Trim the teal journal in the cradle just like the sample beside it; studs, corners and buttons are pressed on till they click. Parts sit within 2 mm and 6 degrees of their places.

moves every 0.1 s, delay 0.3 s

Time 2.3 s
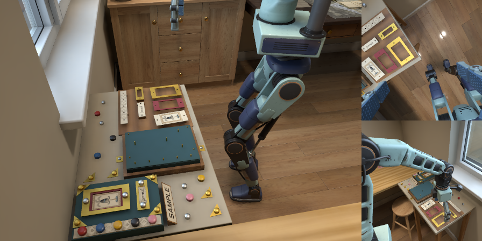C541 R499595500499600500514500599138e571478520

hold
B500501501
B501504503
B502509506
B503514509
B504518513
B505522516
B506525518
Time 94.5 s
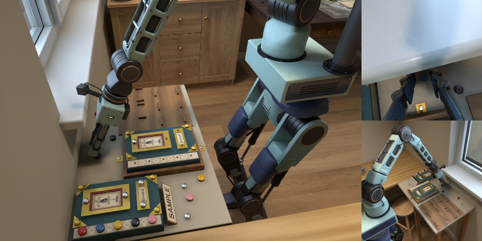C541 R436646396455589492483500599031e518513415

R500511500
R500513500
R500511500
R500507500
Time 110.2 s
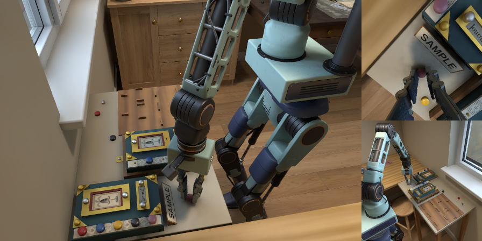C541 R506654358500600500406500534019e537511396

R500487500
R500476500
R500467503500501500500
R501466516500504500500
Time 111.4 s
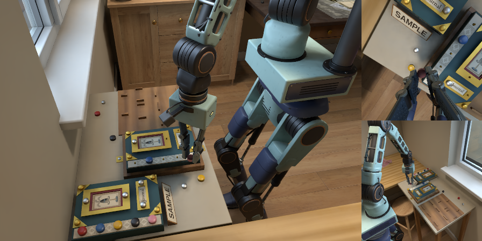C541 R507636380500600499415500552019e544493413

hold
hold
hold
R499502500
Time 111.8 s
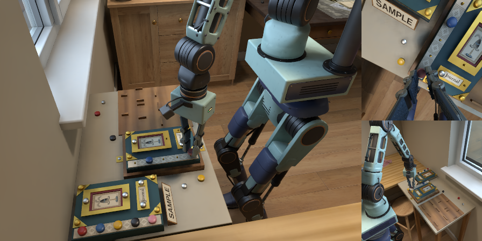C541 R508640387499600499418500558019e542494414

R499505501
R500507501
R500508500
R500507500
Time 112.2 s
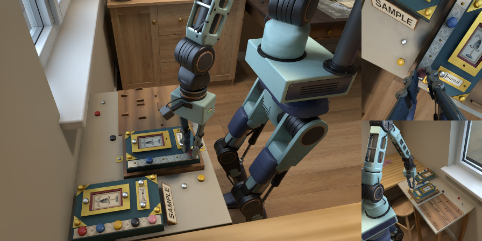C541 R507640387499600499418500558019e542494414

R500507500
R500511500
R500516500
hold
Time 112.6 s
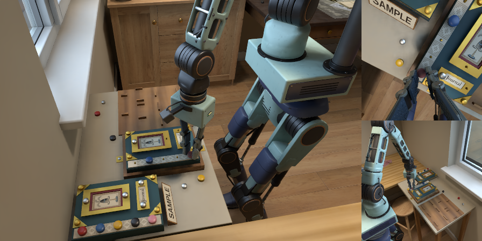C541 R507643387499600499418500558019e540495413

hold
R500509500
R500502500501500500510
R500501500501500500509
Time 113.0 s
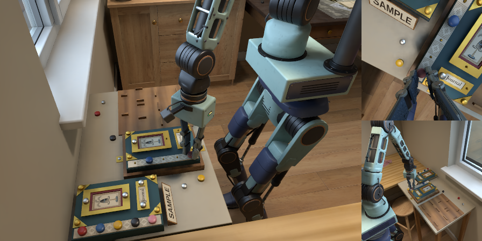C541 R507643387499600499418500558019e540496413

hold
hold
R499498500
R500495500
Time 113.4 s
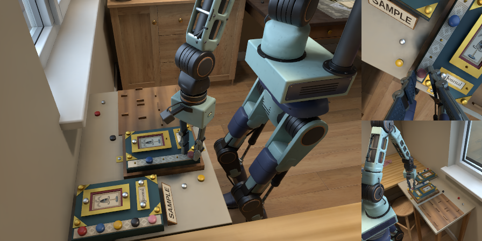C541 R508643387499600500418499558028e540496413

R500490499500499500504
R504484492500495500500
R509483484500491500500
R514493475500484500500
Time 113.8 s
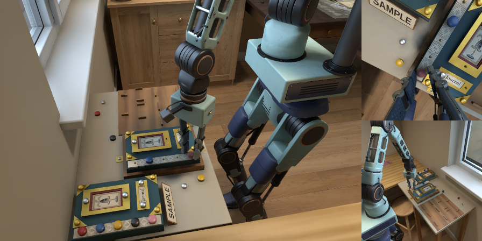C541 R507642387499600500418499557028e541495413

R517507471500480499500
R513520477500486499500
R507526487
R503523495
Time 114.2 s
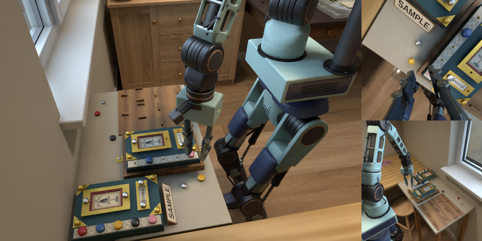C541 R511637381499600500411499546032e545492413

R501515499
R500507501
hold
hold
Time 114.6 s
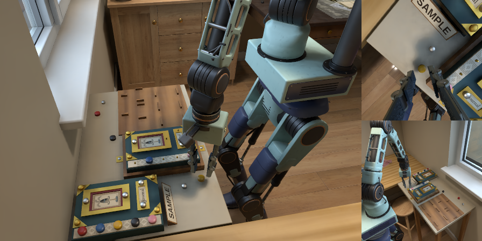C541 R515647374500600500406500534032e542499406

hold
R500502500
R500506500
R500510500
R500513500
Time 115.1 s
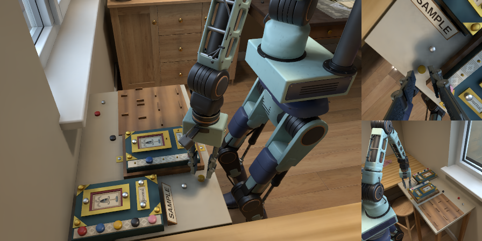C541 R515648374500600499406500535032e541500405

R499511500
R499507500500500501469
R500503500
hold
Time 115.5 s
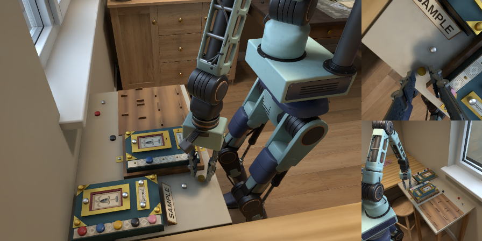C541 R515652374500600500406500535032e539503403

hold
hold
hold
R500499500
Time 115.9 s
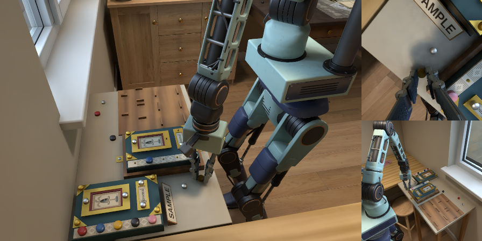C541 R514653374499600500406499535019e539504402

R500494500
R500487500
R499474500e512483512
R497465501500501499500e515478517
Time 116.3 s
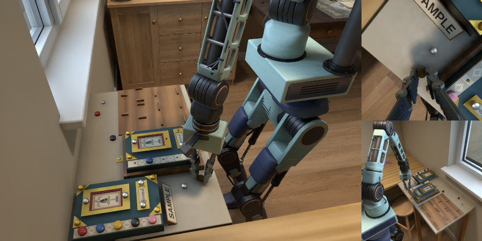C541 R514653374499600500406499535019e539504402

R485465505500508499500
R471474510500516500500
R459486513500523500500
R454496515500526500500
